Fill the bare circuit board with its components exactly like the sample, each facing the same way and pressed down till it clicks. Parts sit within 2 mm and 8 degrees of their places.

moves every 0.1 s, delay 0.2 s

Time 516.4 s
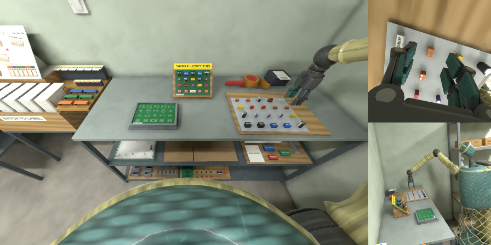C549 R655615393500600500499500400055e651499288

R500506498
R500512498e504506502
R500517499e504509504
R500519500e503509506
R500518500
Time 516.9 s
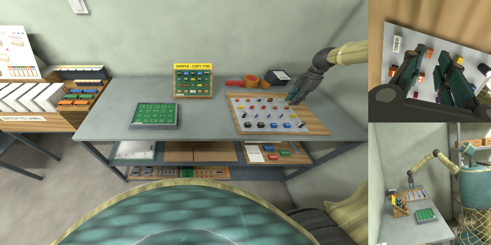C549 R656620392500600500499500400024e652502289

R500513499
R499507499
R499502500
hold
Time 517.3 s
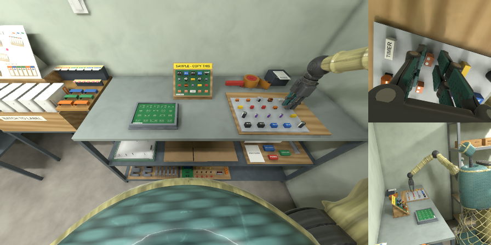C549 R656627392500600500499500400024e652504292

R499499500
R499499500500500500476
hold
hold
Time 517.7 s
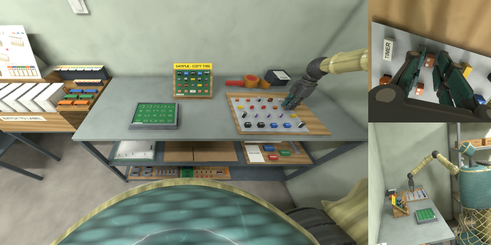C549 R656627392500600500499500400024e652504292

hold
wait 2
R499495500
R500490499
R499484499
